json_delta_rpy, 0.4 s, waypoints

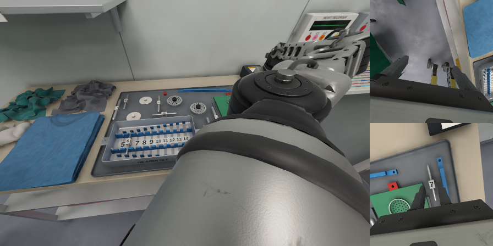R 54 -807 66, 16 -22 -96, -82 -58 0, 30. L 492 254 256, 0 0 -100, 0 -100 0, 110. Base. Head -60 48. Camera 79 -68 466, 34 -58 -74, -87 -50 0

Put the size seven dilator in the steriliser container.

{"right": {"position": {"x": 0.7, "y": 0.0, "z": -41.9}, "rotation": {"roll": -0.2, "pitch": 0.1, "yaw": 0.4}}, "left": {"position": {"x": 0.1, "y": 0.1, "z": -0.1}}, "base": {"forward": 0.0, "left": 0.1, "turn_left": 0.0}}
